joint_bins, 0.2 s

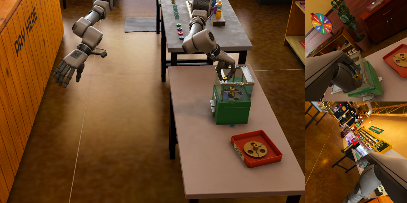R joints 25 6 67 156 37 -161, 685 -275 285, 31 -29 -90, 92 -15 37, 96, tips 15 -12 123, 26 105 124, 5 106 125, -16 106 122, -40 102 103. L joints 23 -1 64 -34 -105 116, 473 369 262, 0 1 -100, 49 -87 -1, 15, tips 15 -31 124, 22 -61 125, 5 -62 125, -12 -43 56, -28 -40 51. Torso joints 672. Base. Camera 1970 385 1179, -79 -18 -58, -22 98 -1

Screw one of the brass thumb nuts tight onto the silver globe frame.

128 128 128 128 128 128 255 128 128 128 128 128 128 128 128 128 128 128 128 128 128 128 128 128 124 128 131 130 1 128 128 128 128 128 128 128 128 128 128 128 128 128 128 128 128 128 128 128
